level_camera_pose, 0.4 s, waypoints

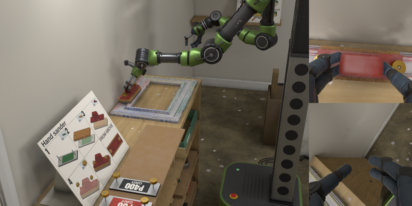R 204 755 2321, -43 86 26, 87 32 38, 28, tips 0 -24 145, 12 22 146, -12 22 147. L -160 833 1874, -46 87 15, 30 0 95, 58, tips 0 39 145, 12 -37 146, -12 -35 146. Base. Camera 1781, -1 45 89, 100 3 0
R551689830457586526587532538028t500500500i500500500m500500500 L460708718454587515530500595058t500500500i500500500m500500500 B500500500

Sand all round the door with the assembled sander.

R551689830457586527587532538029m500499500 L452708689454587516530498595043t500471494i500525494m500522495
